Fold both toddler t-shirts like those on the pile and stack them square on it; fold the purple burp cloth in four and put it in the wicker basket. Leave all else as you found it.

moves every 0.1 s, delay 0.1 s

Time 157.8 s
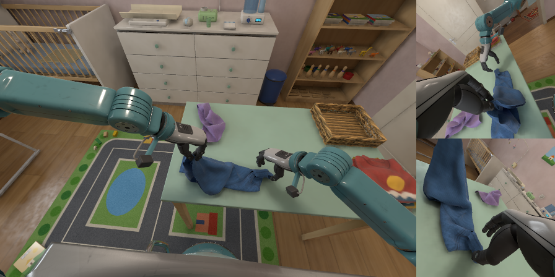C552 R557630313500600501451500587047t515516625i521578625m504578625e615593238 L494602311500600500406500467000t515461625i522447626m505450625e401536298

R504487490499490500500
R503489491499491500500
R502492494500493500500
R502494496500496500500
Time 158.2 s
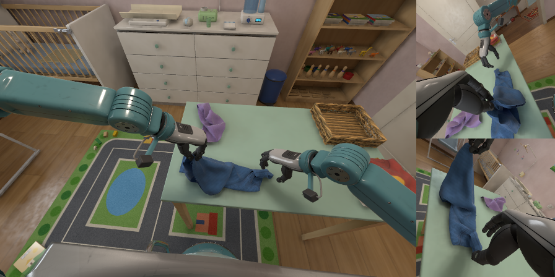C552 R559625309500600500439500579047t515516625i521578625m504578625e621588237 L494602311500600500406500467000t515461625i522447626m505450625e401536298

R501497498500498500500
hold
hold
R500500500 L500496501
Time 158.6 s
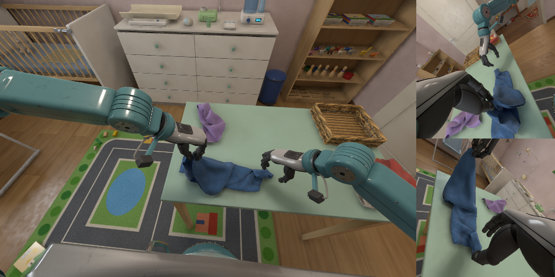C552 R559624308500600501437500578047t515516625i521578625m504578625e623586237 L494602311500600500406500467000t515461625i522447626m505450625e401536298

L501491502500501499500
L502486503500501498500
L502483503500501497500
L503479504500501496500
